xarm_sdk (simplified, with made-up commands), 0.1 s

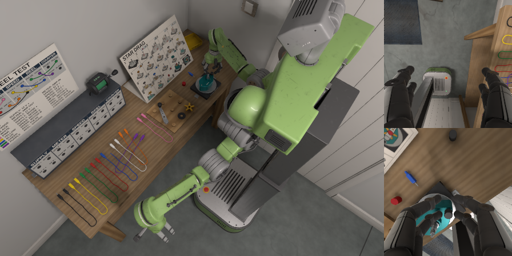R 478 -270 85, 0 0 -100, -64 -77 0, 23, tips 18 -20 147, 18 19 147, -18 20 147, -18 -20 147. L 151 567 190, 1 -1 -100, 100 0 1, 126, tips 18 74 147, 18 -74 147, -18 -74 147, -18 74 147. Base. Camera -26 639 1309, 26 -39 -88, -79 -62 4
right.set_servo_cartesian([478.4, -270.0, 85.1, -180.0, -0.2, -39.9])
right.set_gripper_position(153)
right.move_thumb(18.5, -19.8, 146.8)
right.move_index(18.4, 18.9, 146.8)
right.move_middle(-18.4, 19.5, 146.9)
right.move_ring(-18.4, -19.6, 146.8)
left.set_servo_cartesian([150.6, 566.7, 189.9, 179.5, 0.3, 90.1])
left.set_gripper_position(850)
left.move_thumb(18.4, 74.0, 146.6)
left.move_index(18.4, -74.1, 146.5)
left.move_middle(-18.4, -74.1, 146.5)
left.move_ring(-18.4, 74.1, 146.5)
base.move(0.0, 0.0, 0.0)

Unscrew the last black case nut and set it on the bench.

right.set_servo_cartesian([471.1, -275.3, 84.8, -180.1, -0.2, -69.3])
right.set_gripper_position(155)
right.move_thumb(18.5, -19.3, 146.4)
right.move_index(18.4, 19.0, 146.6)
right.move_middle(-18.4, 19.9, 147.2)
right.move_ring(-18.4, -20.3, 147.1)
left.set_servo_cartesian([150.9, 566.6, 190.0, 179.6, 0.3, 90.1])
